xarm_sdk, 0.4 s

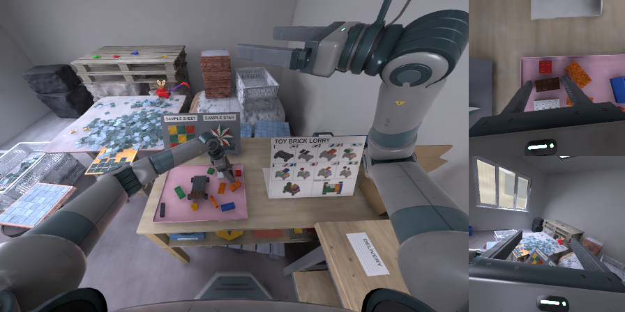R 552 -61 630, 64 76 -7, 77 -64 9, 128. L 645 21 21, 6 -34 -94, -99 -16 0, 80. Head 0 47. Camera 136 -1 711, 68 0 -74, 0 -100 0
right.set_servo_cartesian([552.3, -61.3, 629.6, 130.1, -83.6, 100.1])
right.set_gripper_position(850)
left.set_servo_cartesian([645.2, 20.6, 20.7, -180.0, -20.4, -80.8])
left.set_gripper_position(530)
head.move(0.1, 47.1)

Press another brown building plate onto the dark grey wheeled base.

right.set_servo_cartesian([552.3, -61.3, 629.6, 129.8, -83.6, 100.4])
left.set_servo_cartesian([645.3, 20.2, 21.5, -179.9, -20.4, -80.8])
left.set_gripper_position(264)
